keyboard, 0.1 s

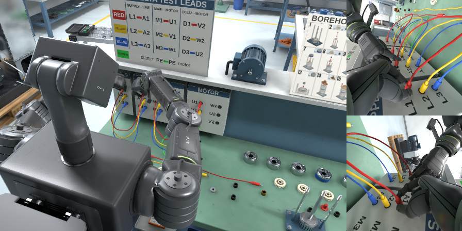R -126 677 1045, 21 80 56, -94 0 35, 0, tips 13 30 104, 26 46 105, 5 38 53, -9 36 47, -18 35 43. L -225 679 1078, 18 78 60, -96 -1 29, 2, tips 13 -29 105, 14 -49 106, 6 -38 53, -8 -36 47, -19 -35 43. Base. Camera 889, 1 61 79, 100 -2 0

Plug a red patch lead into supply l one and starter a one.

R> thumb 1 1 -1 index 0 -2 -1 L> x2 thumb 0 -1 -1 index 0 2 0
